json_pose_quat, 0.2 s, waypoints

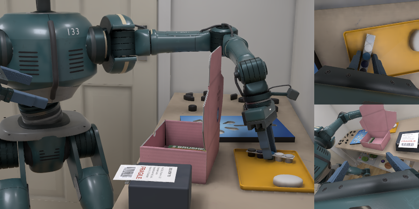R 439 -97 216, -19 91 -38, 97 11 -23, 110. L 496 465 23, 21 17 -96, 64 -77 0, 34. Base. Camera 1388 -214 411, -90 37 -24, 38 92 0
{"right": {"position": [0.439, -0.097, 0.216], "rotation": [0.473, -0.599, -0.574, -0.295], "gripper": 0.110}, "left": {"position": [0.496, 0.465, 0.023], "rotation": [0.046, -0.932, -0.335, -0.128], "gripper": 0.034}, "base": [0.000, 0.000, 0.000]}

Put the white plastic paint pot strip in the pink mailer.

{"left": {"position": [0.496, 0.466, 0.020]}}
